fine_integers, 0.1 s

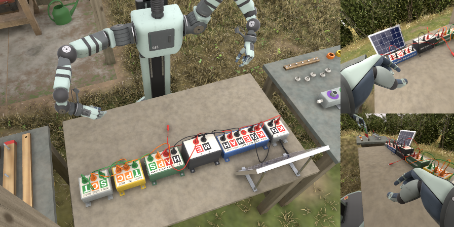R 389 -387 140, -48 52 -71, 74 68 0, 14, tips 13 21 104, 13 58 105, 5 36 62, -9 33 56. L 348 371 254, 6 -54 -84, -99 -12 0, 14, tips 13 -21 105, 12 -58 105, 6 -37 63, -8 -34 56. Base. Camera 1261 -249 1238, -56 15 -81, 25 97 0
38852,-38661,14017,-9633,-21914,-3952,1414,1272,2054,10423,1261,5842,10501,536,3615,6242,-870,3336,5553,34779,37099,25439,20177,-17893,5924,1429,1260,-2071,10481,1245,-5828,10535,564,-3692,6251,-838,-3394,5574,0,0,0

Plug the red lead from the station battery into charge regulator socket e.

38854,-38656,14012,-9628,-21923,-3948,1455,1277,1982,10445,1305,5839,10499,531,3614,6252,-871,3393,5524,34807,37098,25431,20173,-17893,5935,1464,1269,-2081,10483,1235,-5870,10543,561,-3651,6186,-838,-3381,5538,-67,887,1112
